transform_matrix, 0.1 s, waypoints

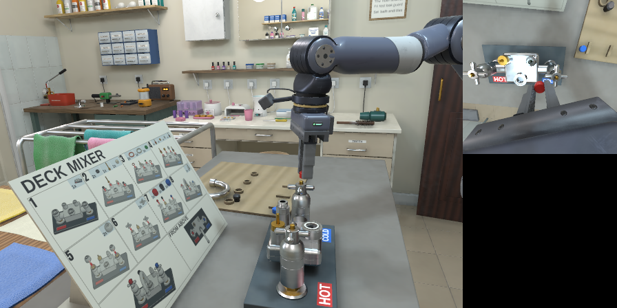R 562 426 180, 5 2 -100, 40 -91 0, 21. Base. Camera 461 1096 416, 35 -89 -28, -94 -35 -4
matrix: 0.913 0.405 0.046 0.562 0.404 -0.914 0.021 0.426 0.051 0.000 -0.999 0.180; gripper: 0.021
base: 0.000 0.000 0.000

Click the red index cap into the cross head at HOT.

matrix: 0.913 0.405 0.047 0.562 0.404 -0.914 0.022 0.426 0.052 -0.001 -0.999 0.181; gripper: 0.000
base: 0.005 0.073 -0.002
